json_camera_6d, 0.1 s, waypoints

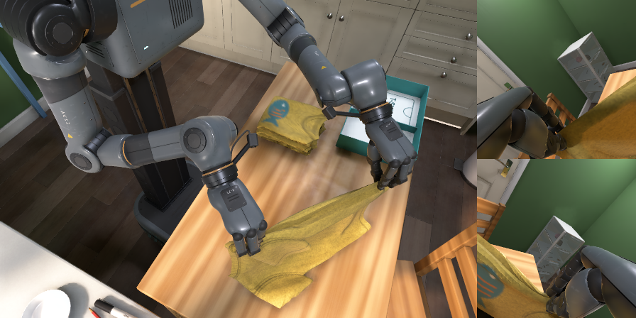R 28 159 571, 14 77 62, 42 52 -74, 0, tips 15 33 124, 24 49 125, 6 51 126, -13 48 121. L 313 49 649, 14 78 61, -42 -52 75, 0, tips 16 -37 124, 24 -52 125, 6 -52 125, -13 -47 121. Base. Camera 1541, -1 -60 -80
{"right": {"position": [0.028, 0.159, 0.571], "rotation": [0.895, -0.369, 0.250, 0.423, 0.523, -0.740], "gripper": 0.000, "thumb": [0.015, 0.033, 0.124], "index": [0.024, 0.049, 0.125], "middle": [0.006, 0.051, 0.126], "ring": [-0.013, 0.048, 0.121]}, "left": {"position": [0.313, 0.049, 0.649], "rotation": [-0.897, 0.359, -0.256, -0.420, -0.517, 0.746], "gripper": 0.000, "thumb": [0.016, -0.037, 0.124], "index": [0.024, -0.052, 0.125], "middle": [0.006, -0.052, 0.125], "ring": [-0.013, -0.047, 0.121]}, "base": [0.000, 0.000, 0.000]}

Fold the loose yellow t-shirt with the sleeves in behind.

{"right": {"position": [0.023, 0.158, 0.583], "rotation": [0.897, -0.363, 0.251, 0.421, 0.528, -0.738], "gripper": 0.000, "thumb": [0.021, 0.066, 0.110], "index": [0.022, 0.032, 0.116], "middle": [0.006, 0.039, 0.120], "ring": [-0.013, 0.047, 0.121]}, "left": {"position": [0.309, 0.048, 0.662], "rotation": [-0.901, 0.355, -0.249, -0.412, -0.526, 0.744], "gripper": 0.000, "thumb": [0.020, -0.069, 0.110], "index": [0.022, -0.033, 0.116], "middle": [0.006, -0.043, 0.120], "ring": [-0.013, -0.047, 0.121]}, "base": [0.000, 0.000, 0.000]}
